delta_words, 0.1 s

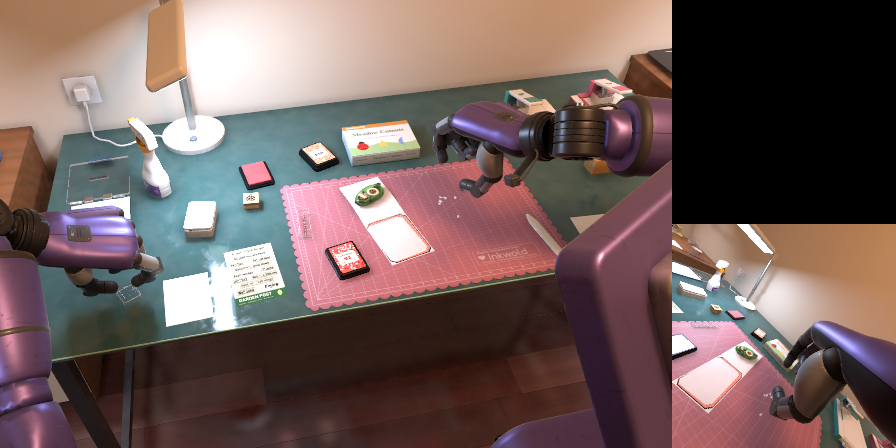R 253 822 1045, -20 94 28, -54 -35 77, 31, tips 27 42 202, 27 122 203, 11 76 129, -17 71 116, -37 68 105. L -444 933 819, -2 95 33, -96 7 -28, 12, tips 30 -54 196, 31 -106 198, 11 -77 113, -18 -74 101, -38 -72 92. Camera 967, -1 68 73, 100 1 0

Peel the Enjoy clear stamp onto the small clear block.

R right 0 close 1t500500500i500501500m500500500r500500500l500500500 L down 12 tipleft 1 close 12t501496499i501505498m500500500r500500499l501500500
